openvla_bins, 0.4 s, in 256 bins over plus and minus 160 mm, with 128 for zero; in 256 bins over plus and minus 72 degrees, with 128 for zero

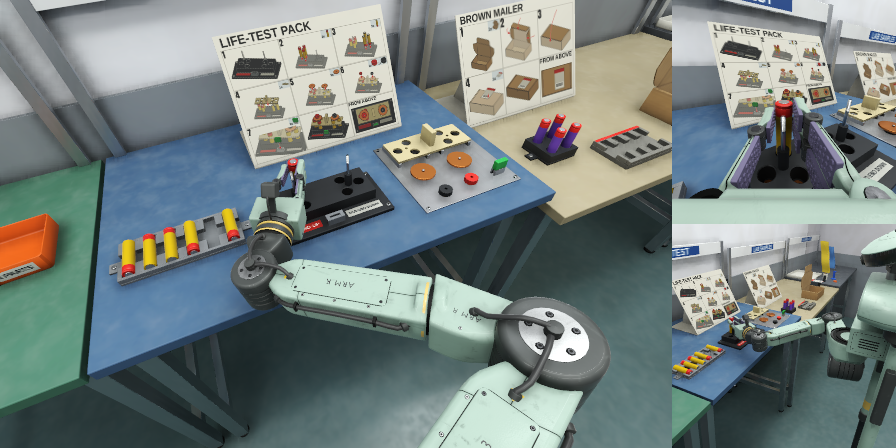R -86 -99 657, 11 -74 66, 99 4 -11, 21. Base. Camera 517, -5 -67 -74

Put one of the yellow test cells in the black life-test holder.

129 138 139 128 128 128 37 128 128 128
